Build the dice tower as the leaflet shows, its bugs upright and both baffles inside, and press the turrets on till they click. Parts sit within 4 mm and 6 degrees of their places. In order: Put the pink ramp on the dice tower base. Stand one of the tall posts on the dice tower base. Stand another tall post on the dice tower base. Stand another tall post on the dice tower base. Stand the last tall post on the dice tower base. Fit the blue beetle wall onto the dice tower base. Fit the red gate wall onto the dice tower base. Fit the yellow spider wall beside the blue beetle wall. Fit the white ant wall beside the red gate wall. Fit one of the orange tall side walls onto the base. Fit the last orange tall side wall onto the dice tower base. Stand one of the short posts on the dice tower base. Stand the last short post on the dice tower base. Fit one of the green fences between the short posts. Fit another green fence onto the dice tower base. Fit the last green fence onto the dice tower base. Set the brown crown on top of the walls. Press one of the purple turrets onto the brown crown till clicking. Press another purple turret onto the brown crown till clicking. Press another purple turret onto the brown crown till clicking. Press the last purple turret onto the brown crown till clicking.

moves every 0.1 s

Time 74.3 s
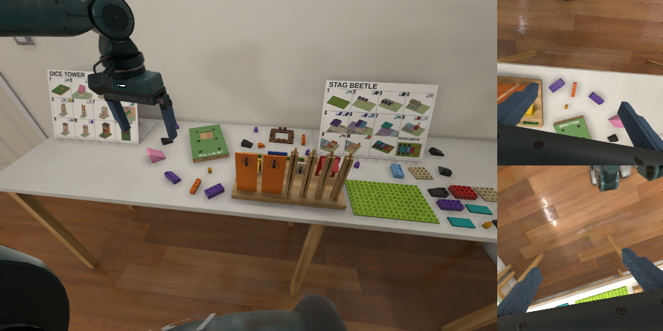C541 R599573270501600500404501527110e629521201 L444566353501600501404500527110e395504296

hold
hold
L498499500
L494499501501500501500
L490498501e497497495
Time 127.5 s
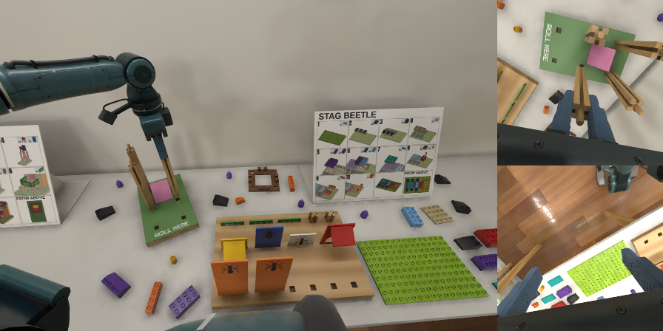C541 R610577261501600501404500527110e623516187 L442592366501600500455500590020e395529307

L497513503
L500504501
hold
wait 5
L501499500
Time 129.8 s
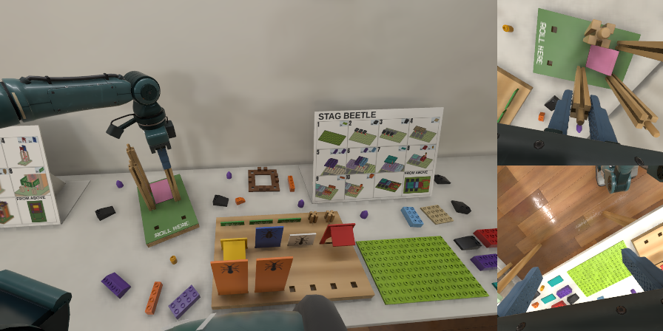C541 R610578261501600501404500527110e623517187 L442600367501600501455500590027e396532308

hold
hold
hold
hold
L500490500
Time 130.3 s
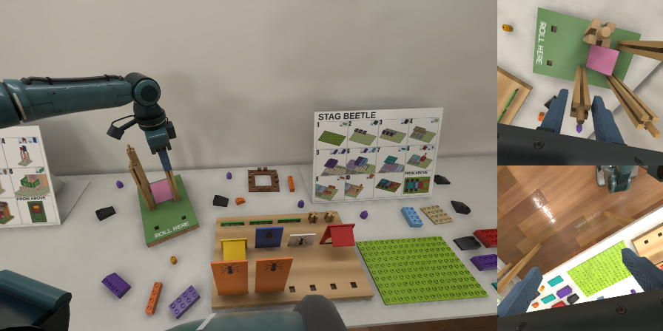C541 R610578261501600501404500527110e623517187 L442601367501600501455500590034e396532308

L500478500
L502461499
L506453496500501500483
L522462487500504500500e505484501
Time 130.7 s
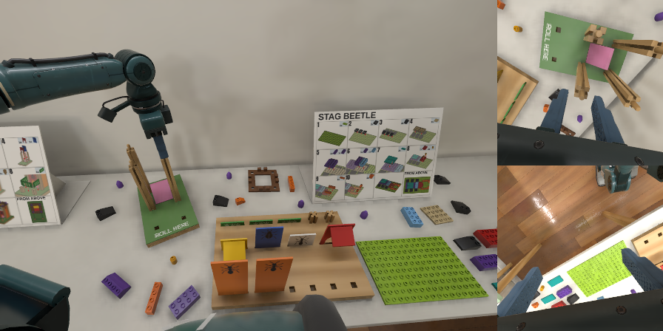C541 R610578261501600501404500527110e623517187 L442589366501600501456500590034e395528307

L539483477499507500500e510486505
L550504471499510500500
L554517468500512500500
L555524467500514500500
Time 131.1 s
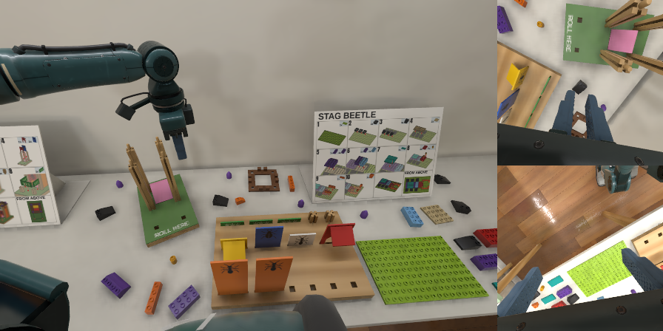C541 R610578261501600501404500527110e623517187 L461585355501600501468500595017e400525310

L554525467500514500500
L555524467500514499500e531502519
L555523466500513499500e538502520
L555522466500510500500e543504520
